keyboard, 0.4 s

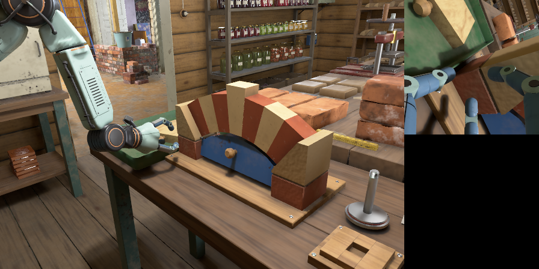R -125 385 937, 54 34 77, 80 -48 -35, 48, tips 0 -32 146, 28 16 147, -28 16 147. Base. Camera 454, -2 37 93, 100 4 0

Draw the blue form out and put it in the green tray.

> d60 r10 s71 i4 e6 l3
